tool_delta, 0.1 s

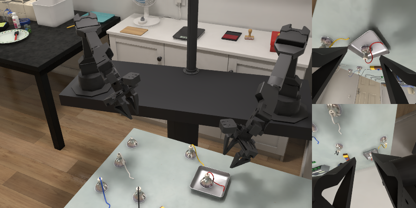R -105 702 973, 46 83 -32, 57 0 82, 33. L 227 820 853, -49 87 -9, 18 0 -98, 66. Camera 914, -2 56 83, 100 3 0

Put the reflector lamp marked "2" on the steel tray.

R500500500 L512494475499507501500
